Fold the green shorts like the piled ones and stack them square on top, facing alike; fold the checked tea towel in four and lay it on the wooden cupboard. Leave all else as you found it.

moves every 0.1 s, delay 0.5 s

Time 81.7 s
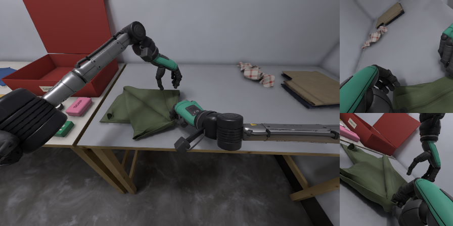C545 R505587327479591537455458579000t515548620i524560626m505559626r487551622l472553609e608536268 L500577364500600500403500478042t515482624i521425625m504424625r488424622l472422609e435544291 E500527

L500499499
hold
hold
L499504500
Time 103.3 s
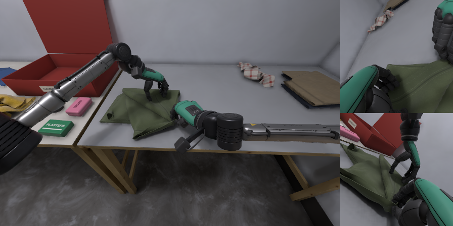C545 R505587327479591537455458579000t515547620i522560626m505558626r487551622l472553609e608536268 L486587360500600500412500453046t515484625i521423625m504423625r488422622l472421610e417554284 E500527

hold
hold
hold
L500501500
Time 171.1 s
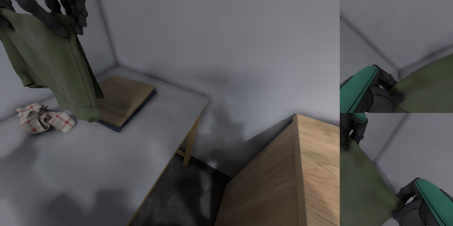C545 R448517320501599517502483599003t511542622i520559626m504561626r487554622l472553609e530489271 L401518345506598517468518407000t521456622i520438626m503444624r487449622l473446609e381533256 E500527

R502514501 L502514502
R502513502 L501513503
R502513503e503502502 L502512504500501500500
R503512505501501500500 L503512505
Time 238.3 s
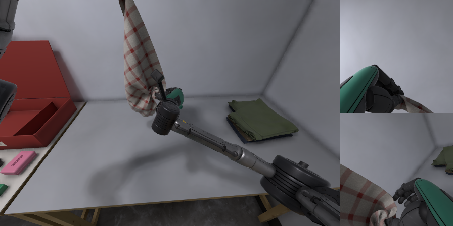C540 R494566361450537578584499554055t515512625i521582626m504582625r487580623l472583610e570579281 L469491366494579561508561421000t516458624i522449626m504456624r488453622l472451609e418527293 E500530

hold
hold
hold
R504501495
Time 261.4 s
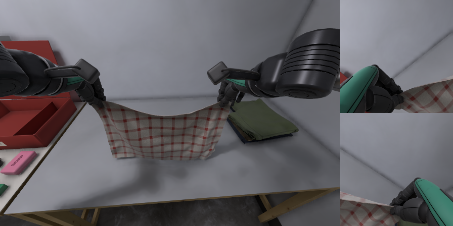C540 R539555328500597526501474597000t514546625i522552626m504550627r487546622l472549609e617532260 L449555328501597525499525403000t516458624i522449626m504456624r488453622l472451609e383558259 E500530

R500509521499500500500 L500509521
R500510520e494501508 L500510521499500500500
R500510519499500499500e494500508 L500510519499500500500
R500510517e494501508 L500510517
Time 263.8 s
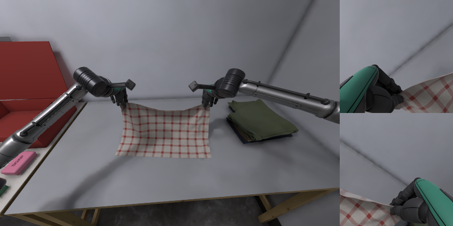C539 R539586368500599517500483599000t514546625i522552626m504550627r487546622l472549609e603542278 L449586368500599517499517401000t516458624i522449626m504456624r488453622l472451609e399569272 E500530

R500506505 L500507506
R500503503 L500504503
R500501501
hold
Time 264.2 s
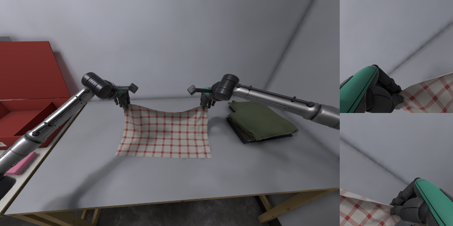C539 R539591372500599517501483599000t514546625i522552626m504550627r487546622l472549609e601544280 L449591373500599517499517401000t516458624i522449626m504456624r488453622l472451609e401570274 E500530

hold
hold
hold
hold
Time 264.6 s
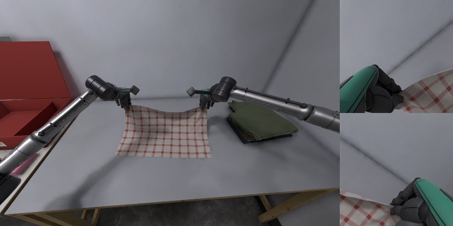C539 R539593374500598517501483598000t514546625i522552626m504550627r487546622l472549609e600545280 L449594374500599517499517401000t516458624i522449626m504456624r488453622l472451609e402571274 E500530

hold
hold
hold
R501500496501501500500 L500500497501500500500
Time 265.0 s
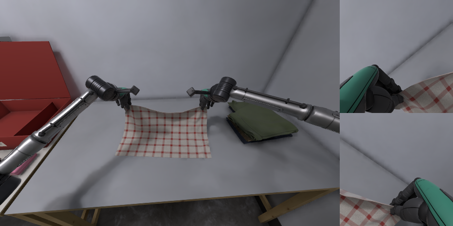C539 R539593374500598517501483598000t514546625i522552626m504550627r487546622l472549609e600545280 L449593374500599517499517401000t516458624i522449626m504456624r488453622l472451609e402571274 E500530

R502501492502501500500 L499500494502500500500
R503501487503501500500 L499501491503500500500
R503502485503500500500 L499503488503500499500
R503503482504501500500 L499504486504501500500
R503505481504501500500e512500489 L498505485504501500500e486501485
R503505480504501500500 L498506484504501500500
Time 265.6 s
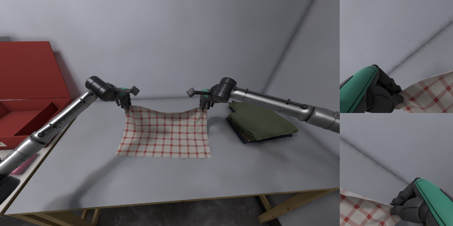C540 R540593373500598519502481598000t514546625i522552626m504550627r487546622l472549609e601545279 L449594373500598518499518402000t516458624i522449626m504456624r488453622l472451609e401572273 E500530

R502505481504501500500 L499507484505501500500
R501507481505501500500 L499507484506501500500
R501508482506500499500 L499508483506500500500
R501510481506500499500 L499510482506500500500
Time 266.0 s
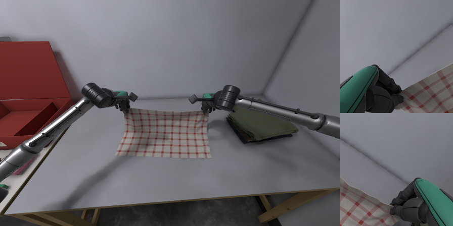C540 R541595365500597525503475597000t514546625i522552626m504550627r487546622l472549609e606546275 L448595368501597524498524403000t516458624i522449626m504456624r488453622l472451609e397573267 E500530

R500510481506500500500 L499510482507500500500
R499512482506500500500 L499511483507500500500
R499513483507500500500 L499512483506499499500
R499513483507500500500 L499513483506500499500
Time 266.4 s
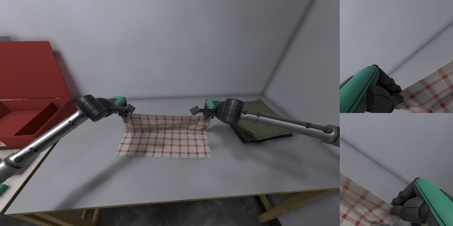C540 R542597358501594533503467594000t514546625i522552626m504550627r487546622l472549609e610548270 L448598361501595532497532405000t516458624i522449626m504456624r488453622l472451609e392574260 E500530

R499512483507500500500 L499512483507500500500
R499513483506500499500e503506494 L500513484507500500500
R499514484506500499500 L500513485506500500500
R499513486506500500500 L500513486506500500500
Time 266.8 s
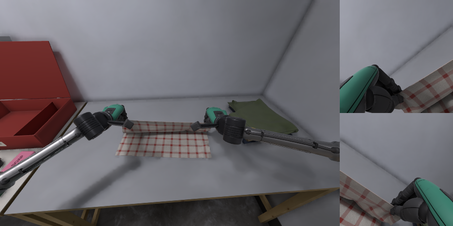C540 R541602351501591542504458591000t514545625i522552626m504549627r487546622l472549609e612552265 L448603354502591541498541409000t516457624i522449626m504456624r488453622l472451609e388575251 E500530

R500512488505500500500 L500512488506500500500
R500510490504500500500 L500510490504500500500
R500508493504500500500 L499508493503500500500e499500493
R500505496
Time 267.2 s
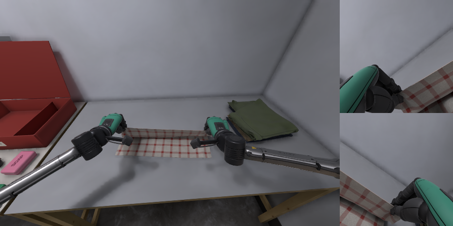C540 R541606345502587549503451587000t514545625i522552626m504549627r487546622l472549609e614554262 L448607348502587548497548413000t516457624i522449626m504456624r488453622l472451609e385577243 E500530

L500502499
hold
hold
hold
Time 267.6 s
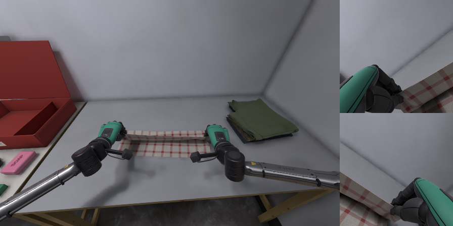C540 R541611341502584555504445584000t514545625i522552626m504549627r487546622l472549609e614557260 L448611344502584554497554416000t516458624i522449626m504456624r488453622l472451609e385578238 E500530

R500501497501500499500 L499501498501500500500
R500503495502500499500 L499504495502500500500
R500506492503499500500 L499507492503500500500
R500507491504499500500 L499509491504499500500
R500509490504500499500 L500511490505500499500
R500511490505500499500 L499512489506500500500
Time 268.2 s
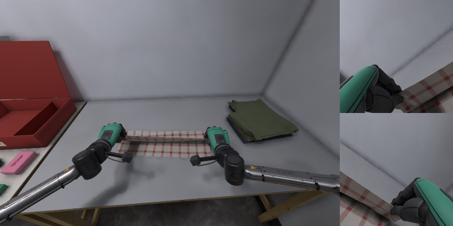C540 R541611341502583555504445583000t514545625i522552626m504549627r487546622l472549609e614558260 L448612344502584555497555416000t516458624i522449626m504456624r488453622l472451609e385578238 E500530

R500512490505500500500 L499513489505500500500
R500512490505500500500 L499513489505500500500
R500511491504500500500 L499512491505500500500
R500511493504500500500 L500511492504500500500
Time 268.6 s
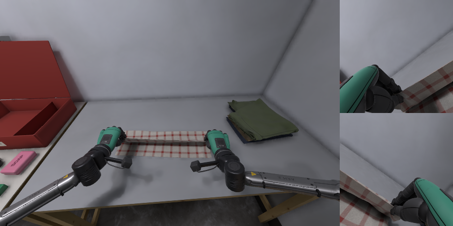C540 R541614337502581559503441581000t514545625i522552626m504549627r487546622l472549609e614560259 L447615341502581559498559419000t516458624i522449626m504456624r488453622l472451609e385579233 E500530

R500509494503500500500 L500509494503499500500
R500507496 L500507495
R500504498501500500500 L500504497501500500500
hold
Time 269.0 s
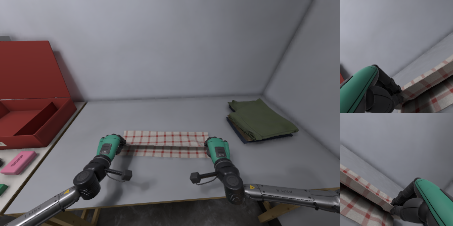C540 R541618334503577564503436577000t514545625i522552626m504549627r487546622l472549609e613564257 L447620337502577564497564423000t516458624i522449626m504456624r488453622l472451609e386582227 E500530

hold
hold
R500499501t507540477i497476488m501487492r500502500l500501501 L500499501t504463477i496524487m501507495r500499500l500499500
R501498501t504525488i498484493m500492495l500502501 L500498501t502476489i497515493m501502498r500497500l500498500
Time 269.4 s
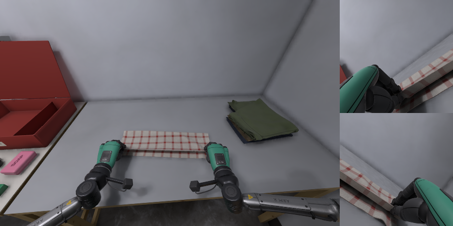C540 R541621332503575566503434575000t514545625i522551626m504549627r487546622l472549609e612566257 L447623334502574567498567426000t516458624i522449626m504456624r488453622l472451609e387583225 E500530

R501497502t502501498i499499498m500503498r500508500l500507500e500496503 L500498502t499498498i499499498m500490500r500490500l500492500
R500497502t501499500i500498499m501501499r500503500l500503500 L500497502t497501500i497498500m499493501r500495500l499495500
R500497503t502493500i501503499m501506499r500507500l500506500 L500497503t496507500i495494499m499488501r500492500l500492500
R500498503i500500499m501503499r500502500l500502500 L500497503i497496499r500497500l501496500
